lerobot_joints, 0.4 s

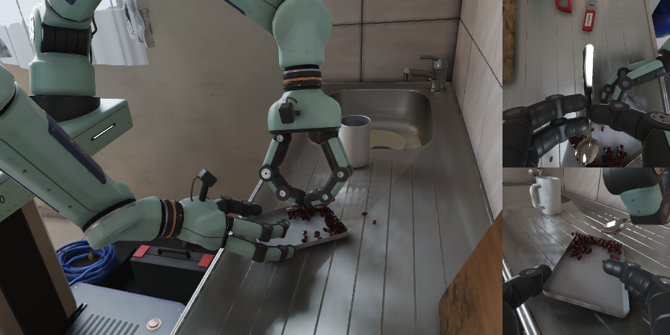R joints 16 59 10 121 124 53 -132, 660 -37 31, 63 64 -44, 72 -69 3, 86, tips 0 -59 176, 15 31 176, -15 67 177. L joints -35 65 -36 71 28 59 -28, 742 -69 106, 8 -38 -92, -100 1 -10, 0, tips 0 14 159, 15 -8 161, -15 -7 160. Torso joints 542. Camera 865 -605 469, -32 82 -47, 94 31 -11
{"right_j1.pos": 16.1, "right_j2.pos": 58.6, "right_j3.pos": 9.8, "right_j4.pos": 121.2, "right_j5.pos": 124.5, "right_j6.pos": 53.3, "right_j7.pos": -132.3, "right_grip.pos": 56, "right_thumb_x.pos": 0.0, "right_thumb_y.pos": -59.5, "right_thumb_z.pos": 176.2, "right_index_x.pos": 15.2, "right_index_y.pos": 31.4, "right_index_z.pos": 175.7, "right_middle_x.pos": -15.2, "right_middle_y.pos": 66.7, "right_middle_z.pos": 177.3, "left_j1.pos": -35.2, "left_j2.pos": 64.9, "left_j3.pos": -35.5, "left_j4.pos": 71.2, "left_j5.pos": 27.7, "left_j6.pos": 58.7, "left_j7.pos": -27.8, "left_grip.pos": 0, "left_thumb_x.pos": 0.0, "left_thumb_y.pos": 13.7, "left_thumb_z.pos": 158.8, "left_index_x.pos": 15.2, "left_index_y.pos": -8.4, "left_index_z.pos": 160.7, "left_middle_x.pos": -15.2, "left_middle_y.pos": -7.4, "left_middle_z.pos": 159.5, "t1.pos": 541.9}

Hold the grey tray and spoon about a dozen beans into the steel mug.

{"right_j1.pos": 16.2, "right_j2.pos": 58.5, "right_j3.pos": 9.9, "right_j4.pos": 121.2, "right_j5.pos": 124.3, "right_j6.pos": 53.2, "right_j7.pos": -132.0, "right_grip.pos": 46, "right_thumb_x.pos": 0.0, "right_thumb_y.pos": -36.7, "right_thumb_z.pos": 174.4, "right_index_x.pos": 15.2, "right_index_y.pos": 31.5, "right_index_z.pos": 175.6, "right_middle_x.pos": -15.2, "right_middle_y.pos": 28.1, "right_middle_z.pos": 175.2, "left_j1.pos": -32.7, "left_j2.pos": 59.3, "left_j3.pos": -28.7, "left_j4.pos": 83.3, "left_j5.pos": 43.9, "left_j6.pos": 41.4, "left_j7.pos": -30.2, "left_grip.pos": 0, "left_thumb_x.pos": 0.0, "left_thumb_y.pos": 9.7, "left_thumb_z.pos": 156.0, "left_index_x.pos": 15.2, "left_index_y.pos": -7.5, "left_index_z.pos": 160.4, "left_middle_x.pos": -15.2, "left_middle_y.pos": -4.4, "left_middle_z.pos": 157.7, "t1.pos": 541.9}
